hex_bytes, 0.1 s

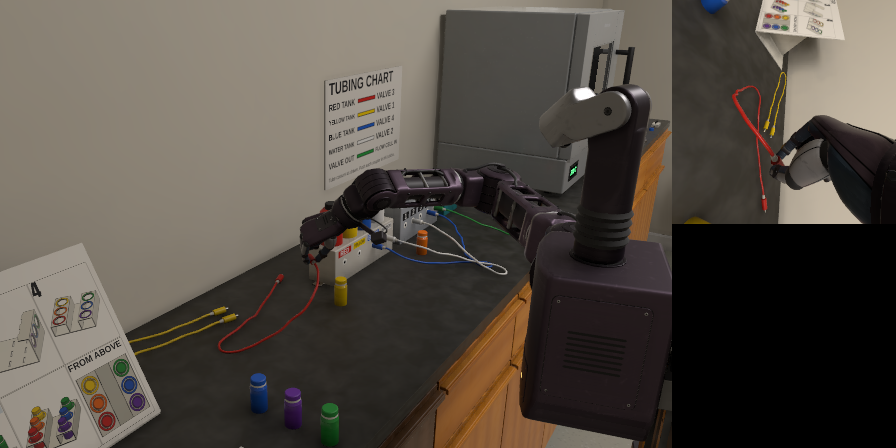R -42 510 1172, -16 86 48, -95 0 -31, 2, tips 13 30 104, 14 51 106, 5 38 53, -8 35 48, -18 34 43. Base. Camera 653, 0 35 94, 100 -1 0

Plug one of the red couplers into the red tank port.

800800800800800800FFF8008008008008008008008008008008008007FE80080D800800800
